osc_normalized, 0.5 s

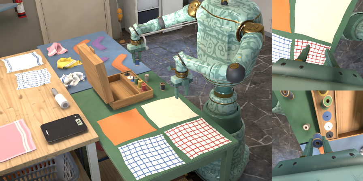R 425 -377 957, 2 0 -100, 100 0 2, 29. L 419 142 968, -1 0 -100, -100 -1 1, 51. Base. Camera 1296 1447 1966, -36 -77 -52, -89 45 -5

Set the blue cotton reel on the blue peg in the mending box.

[0.315, 0.310, -0.086, 0.000, 0.000, 0.000, 0.62, 0.000, 0.000, 0.000, 0.000, 0.000, 0.000, 0.07, 0.000, 0.000, 0.000]
